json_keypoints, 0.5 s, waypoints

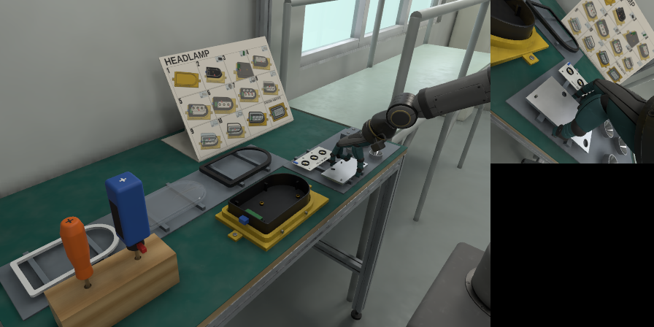R 474 -125 19, 0 0 -100, 100 0 0, 42, tips 13 2 104, 13 77 106, 6 36 62. Base. Camera 114 643 507, 59 -63 -51, -73 -69 1
{"arm": {"points": [474.2, -124.6, 138.9, 443.1, -124.5, 18.9, 505.0, -124.5, 18.8], "thumb": [13.1, 2.3, 104.5], "index": [13.0, 77.1, 105.8], "middle": [5.6, 36.4, 62.5]}, "base": [0.0, 0.0, 0.000]}

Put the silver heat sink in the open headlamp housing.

{"arm": {"points": [474.2, -124.6, 138.9, 452.2, -124.5, 19.0, 496.0, -124.5, 18.9], "thumb": [13.6, 21.3, 103.4], "index": [13.8, 59.8, 105.6], "middle": [5.6, 36.4, 59.5]}, "base": [0.0, 0.1, 0.000]}
